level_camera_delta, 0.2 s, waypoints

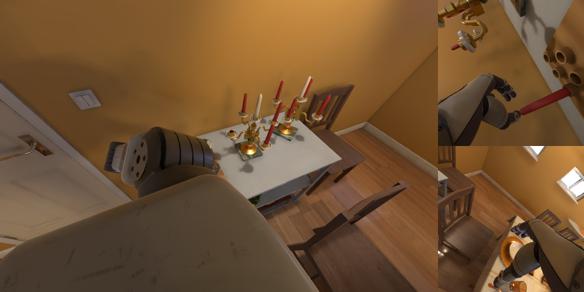R 546 285 -235, 1 100 2, 90 -2 43, 96, tips 15 -12 123, 21 106 124, 4 106 125, -13 107 122, -28 104 102. L -112 657 549, -73 30 61, -64 0 -77, 28, tips 15 -25 124, 23 -68 125, 6 -68 126, -10 -40 66, -21 -39 60. Base. Head 66 50. Camera 1601, 0 77 64, 100 0 0

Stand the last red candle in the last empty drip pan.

R500500500 L488510498500497500501t500500500i500500500m500500500r500500500l501500499 B500500500 E500500
